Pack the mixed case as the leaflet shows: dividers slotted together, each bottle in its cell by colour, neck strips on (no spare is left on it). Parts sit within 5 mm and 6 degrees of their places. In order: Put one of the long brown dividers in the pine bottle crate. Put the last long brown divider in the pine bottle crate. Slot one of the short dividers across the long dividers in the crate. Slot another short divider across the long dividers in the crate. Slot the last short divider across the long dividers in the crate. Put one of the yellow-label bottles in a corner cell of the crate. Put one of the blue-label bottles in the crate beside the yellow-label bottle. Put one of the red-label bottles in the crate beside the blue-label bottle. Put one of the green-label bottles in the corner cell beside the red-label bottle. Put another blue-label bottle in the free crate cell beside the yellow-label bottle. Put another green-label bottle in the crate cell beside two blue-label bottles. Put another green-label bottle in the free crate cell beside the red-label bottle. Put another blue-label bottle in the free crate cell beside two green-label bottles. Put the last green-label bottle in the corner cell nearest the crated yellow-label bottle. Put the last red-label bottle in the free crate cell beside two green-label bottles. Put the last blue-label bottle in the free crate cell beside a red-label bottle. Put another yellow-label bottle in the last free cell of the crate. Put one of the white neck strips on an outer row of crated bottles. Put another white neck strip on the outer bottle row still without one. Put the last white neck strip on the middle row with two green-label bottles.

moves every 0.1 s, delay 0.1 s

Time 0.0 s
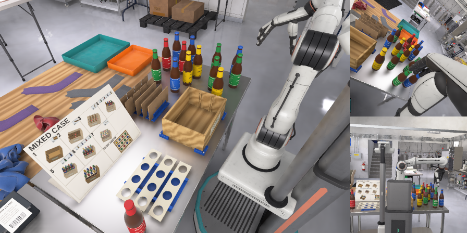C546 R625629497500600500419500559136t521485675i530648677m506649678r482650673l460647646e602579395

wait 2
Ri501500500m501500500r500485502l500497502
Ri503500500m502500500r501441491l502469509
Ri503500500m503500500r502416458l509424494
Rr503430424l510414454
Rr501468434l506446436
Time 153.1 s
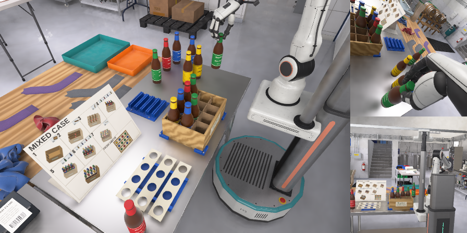C546 R569644553500600500404500472020t521547676i534587678m508589677r486560580l469559572e638550479

R493485451
R492484451499500500500
R491484451
R490485452
R489485452
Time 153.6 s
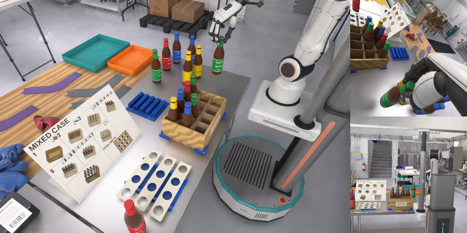C546 R565637526501600500404501473020t521547676i534587678m508589677r486560580l469559572e648550458

R487484452
R485484452
R484484453
R483484453
R483485454
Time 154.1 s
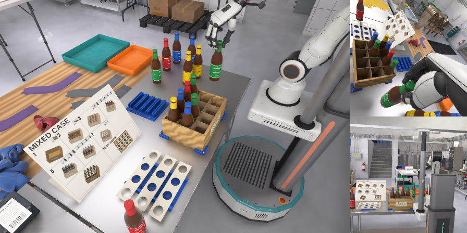C546 R557630500501600501404501473020t521547676i534587678m508589677r486560580l469559572e664554449

R482485455
R480484455498500502500
R478485456
R477486457
R475488456
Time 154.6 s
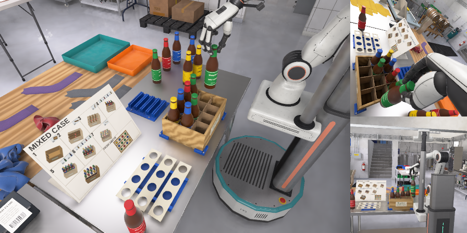C546 R547623478501600500404501473020t521547676i534587678m508589677r486560580l469559572e673556456

R475493457
R476502460
R478510466
R486518478
R493519489
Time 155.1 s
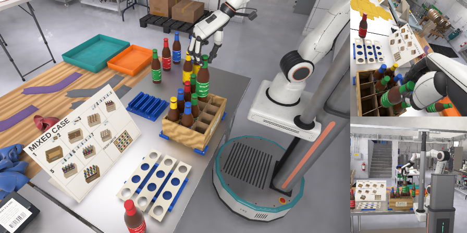C546 R533624454501600500404501473020t521547676i534587678m508589677r486560580l469559572e667553467

R498511497
hold
hold
hold
R500498501
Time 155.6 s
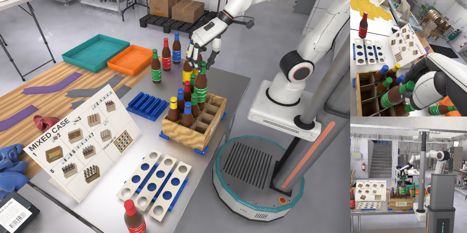C546 R532629452500600499404500473020t521547676i534587678m508589677r486560580l469559572e665552468

Rt505530488i497484494r500501499
hold
R501498502
hold
hold
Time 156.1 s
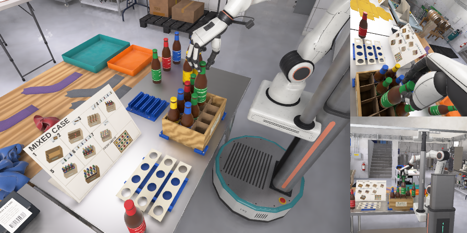C546 R532629452500600499404499473020t522547676i534586678m508589677r486561579l469559572e665552468

R500498501
hold
R501501501
R502506500499500501500
R503510500499499502500
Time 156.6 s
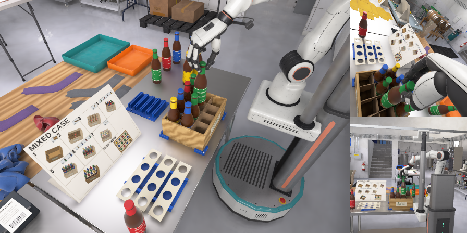C546 R532630453499600499404499473020t522547676i534586678m508589677r486561579l469559572e665552468

R502514500
R501518501
R501524501
R501530501
R501537501
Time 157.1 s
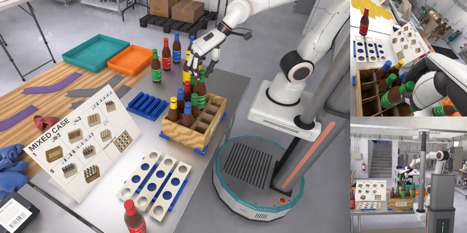C546 R533642452498600498404498472020t522547676i534586678m508589677r486561579l469559572e664552468

R501537500
R502532500
R502524501
R501516501
R501508501
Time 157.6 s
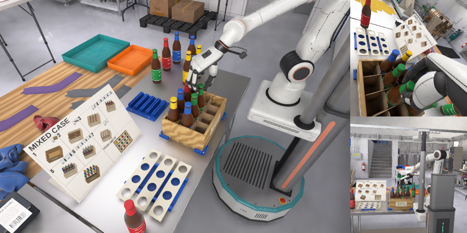C546 R533660452498600498404498472020t522547676i534586678m508589677r486561579l469559572e656551468

hold
R501499501
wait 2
R501500500t502516495i498492497m500492497
Rt500501500i500499500m500499500
Rt500499500i500501500m500501500
Rt500499500i500502500m500502500
Rt500499500i500502500m500502500
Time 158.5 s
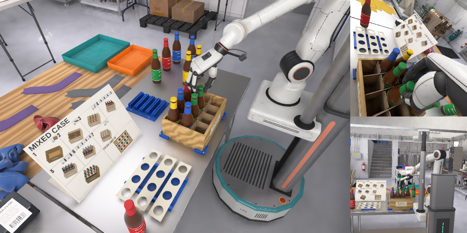C546 R533661452498600498404497472024t522544676i535588678m508591678r486561579l469559572e655550468

Rt500498500i500503500m500502500
R501500501t500494500i500506500m500505500r500498505l501498505
Ri499505500l500498505
Rm500502500r500498510l501497508
Rm500499500r500498507l500499505
R500492500t500497500i500503500m500501500r500500505l500500504
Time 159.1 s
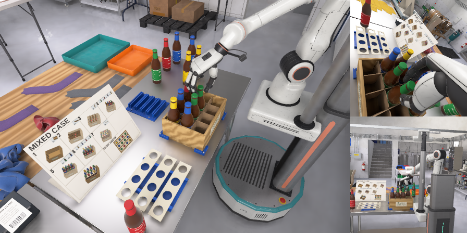C546 R533662452498600498404498472036t521538676i534594678m509596678r486559585l469557578e655550468

R500479500r500500503l500500502
R501470502r500500503l501500502
R501468505l501500502
R500474516r500499502l501500502
R499484533l500499502
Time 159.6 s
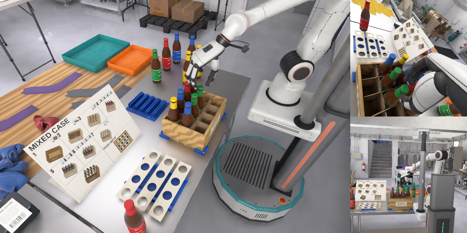C546 R533651453498600498404497472041t521536676i534597678m509597678r486558593l470556583e661551468

R500494546
R500499552500501499500
R500501554
R500501554501500499500
R500501555
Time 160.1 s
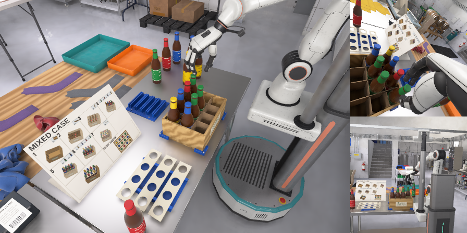C546 R533646476498600497404497472041t521536676i534597678m509597678r486557594l469555585e657551463

R500501554
R500501554
R500502553502501499500
R500502554
R500501554
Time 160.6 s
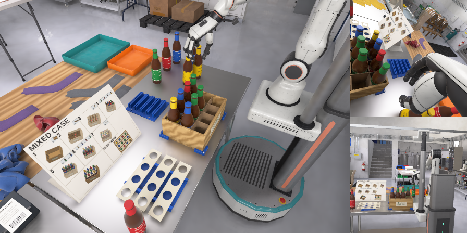C546 R532647505498600498404498472041t521536676i534597678m509597678r486557594l469555585e644550467

R500501553501500499500
R500501552
R500501553
R500501552
R501501552
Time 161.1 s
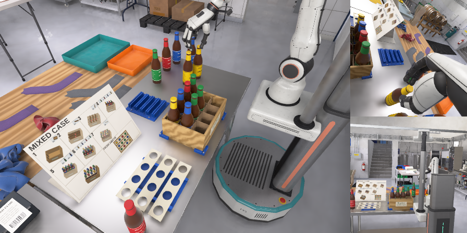C546 R532647535499600498404499472041t521536676i534597678m509597678r486557594l469555585e630551480

R501501551
R500500552502500499500
R500500551
R500500552
R501501551501501500500
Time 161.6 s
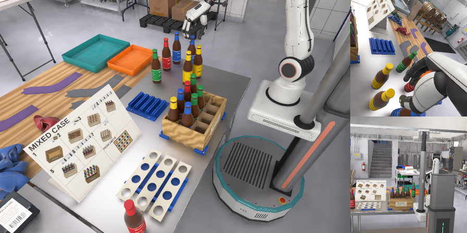C546 R531648561500600499404500472041t521536676i534597678m509597678r486557594l469555585e620558499

R500501545
R500500535
R501499523
R501499508
hold
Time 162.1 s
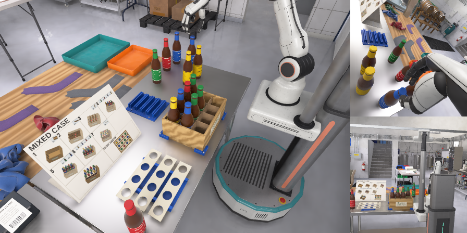C546 R531648586501600499404500472041t521536676i534597678m509597678r486557594l469555585e614568515

hold
hold
hold
R501499497
hold
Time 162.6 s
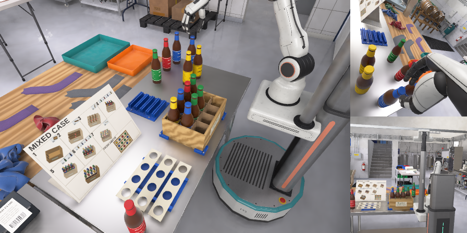C546 R531648587501600500404500473041t521536676i534597678m509597678r486557594l469555585e614568514

hold
hold
R499508500501500500500
R499518500t500501500i500498500m500497500
R499524500t500502500i500499500m500499500
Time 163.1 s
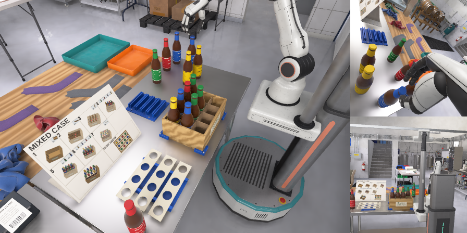C546 R531651586501600500404501473041t521536676i534597678m509597678r486557594l469555585e614568514

R500524500t501511498i499494499m500495498r500501497l501501498
R501521499t500503500i500497500m500498500r499500500l501500500
R501517499t500506499i499496499m500496499r500500499l501500499
R501509499t499496501i500501500m500501501r500500502l500500501
Rt500503500i500498500m500499500r500501500l500500499
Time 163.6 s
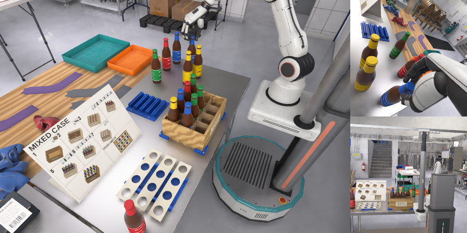C546 R530662587501600500404501473029t522542675i533592677m508592677r486557593l470556584e612570516

Rt501510498i500495499m500496499r500501496l500501497
Rt500501501i500498501m500498501r500500501l500500501
Rt500495501i500498501m500497501
Rt500502500i500499500m500499500r500499502l500499502
Rt501517495i499494497m500493496r500500497l501500497
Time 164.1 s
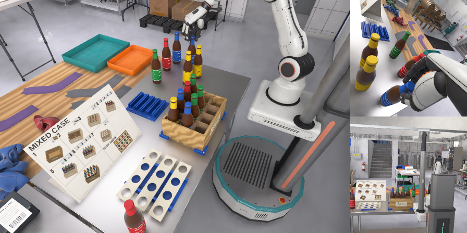C546 R531662587501600500404501473027t522542676i533590678m508590678r486557594l470556585e613570516

Rt503529490i498489495m500489494r500500496
Rt503528490i498487496m500488495r500500496l501501496
Rt503527490i498486496m499487495r500500496l501501496
Rr500500496
Rr500501496l501501497
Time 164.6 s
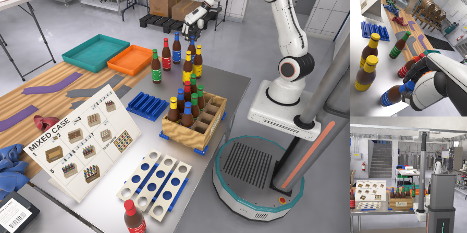C546 R531663587501600500404501473020t522547675i533589677m508589676r486557588l470557579e613570516

R501495499m500487495r500501496l500501497
R500489499
R500475499r499501496l500501497
R500463499
R501459499r499501497l500501497
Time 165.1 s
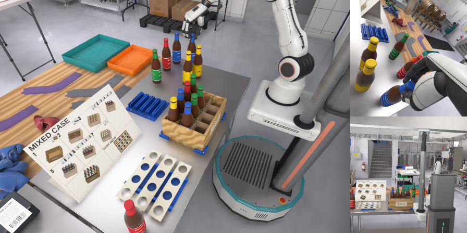C546 R530656587501600500404501473020t522547675i533589677m508589677r486558582l470558574e613569516

R501465499
R501479499r500502498l500501499
R500492499
hold
hold
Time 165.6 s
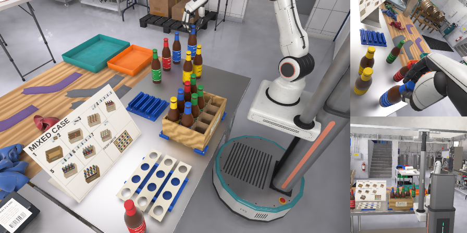C546 R530645587501600501404501473020t522547675i533589677m508589677r486560580l469560572e614568514

R502484499
R502469498
R503456495
R504450492
R506447489
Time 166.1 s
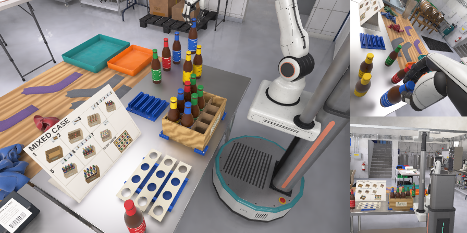C546 R531632586500600501404500473020t522547675i533589677m508589677r486560579l469560572e615566512

R509447485
R512451479
R514456474
R516462467
R518468461499499500500
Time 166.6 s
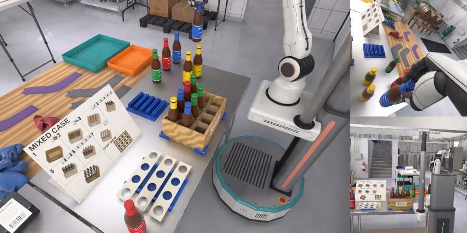C546 R537606575500600501404500473020t522547675i533589677m508589677r486560579l469560572e620560504

R519477456
R518484453t502526491r499501500
R516492451
R515498448
R513504449
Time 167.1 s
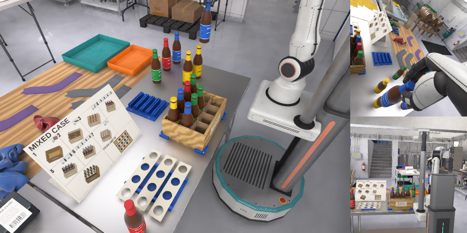C546 R546598551499600501404500472020t522547675i533589677m508589677r485561580l469560572e633551483

R511507448
R509510448499500500500
R507512449
R504513450
R501514450
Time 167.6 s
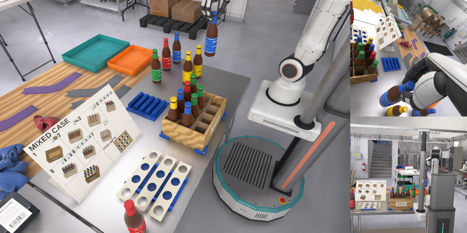C546 R551605522500600501404500473020t522547675i533589677m508589677r485561580l469560572e648550461

R499514451
R497514450499499501500
R494514450
R492513451
R490513451
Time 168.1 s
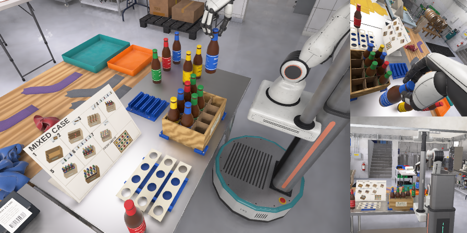C546 R549614495500600501404500472020t522547675i533589677m508589677r485561580l469560572e664554453

R488514452
R487518453
R487521457
R490522470
R493521483
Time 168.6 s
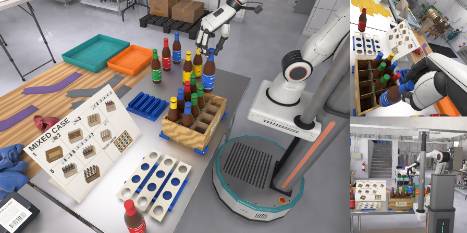C546 R543625470500600501404501472020t522548675i533589677m508589677r485561580l469560572e673555460

R497512493498500502500
hold
hold
hold
hold
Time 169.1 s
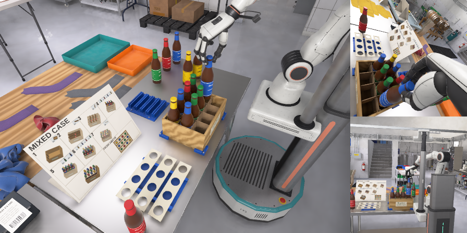C546 R541630467499600500404499472020t522548675i533589677m508589677r485561580l469560572e673555462

hold
R500498502
R500498503
Rt501526490r500501499
hold
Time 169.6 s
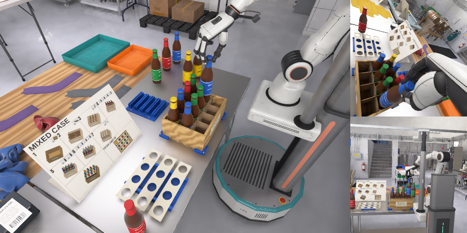C546 R541630467499600500404499472020t522548675i533589677m508589677r485561580l469560572e672555462

hold
R500506501
R500513501500501501500
R500519501
R501522500
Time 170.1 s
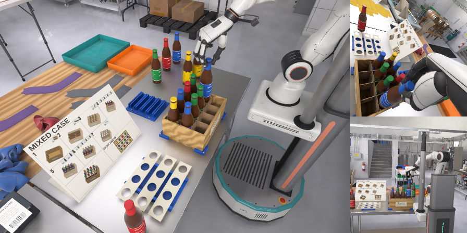C546 R541634468498600500404498473020t521548675i533589677m508589677r486561579l469560572e672555462

R501532500
R501541501
R501541501
R501536501
R501525501
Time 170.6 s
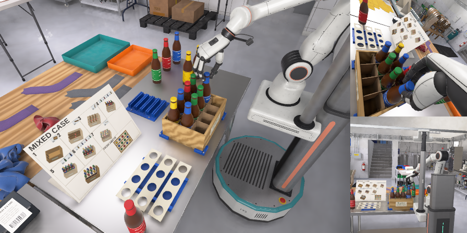C546 R541654468499600500404499472020t521548675i533589677m508589677r486561579l469560572e667553463

R501516501
R501506500
R501500500
hold
hold
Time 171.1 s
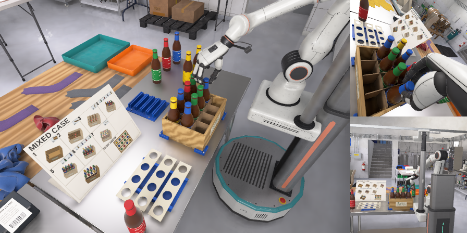C546 R541661468498600500404498473020t521548675i533589677m508589677r486561579l469560572e663552464

R500501501t501513496i499493498m500493497
Rt500499500i500499500m500499500
Ri500501500m500501500
Rt500499500i500502500m500502500
Rt500499500i500503500m500503500
Rt500498500i500503500m500503500
hold
Ri500501500
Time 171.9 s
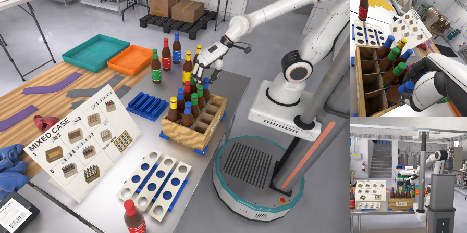C546 R541661468498600500404498473028t522544675i534593677m508592677r486561579l469560572e663552464

R501492500t500495500i500503500m500503500r500499502l500499502
R501479500t500493501m500504501r501495505l501497507
R499469502i500503501r500499507l500498505
R497468504t500496501r500499505l501498508
R489475513m501501500r499502506l501499506
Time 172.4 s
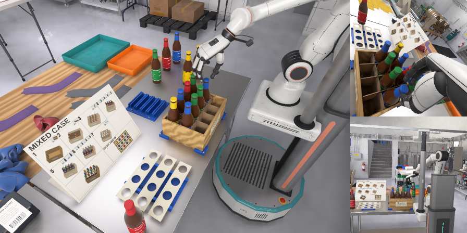C546 R541653468497600500404497473038t522538676i534596678m508596678r486558584l469557578e667553463

R478486525l501498504
R469495534t500499500i500501500r500500503l501500502
R464500540500500499500r500500502l501500501
R464502541r500499502
R465502540501500500500r500499502l500500501
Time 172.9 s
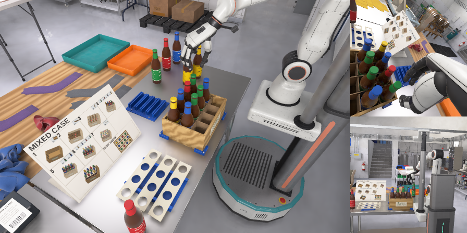C546 R526646484499600499404499472041t521535676i534598678m509597678r486559591l470556584e651550465

R465501540
R464501540r500499502
R465501540
R465501540501500501500
R465501539
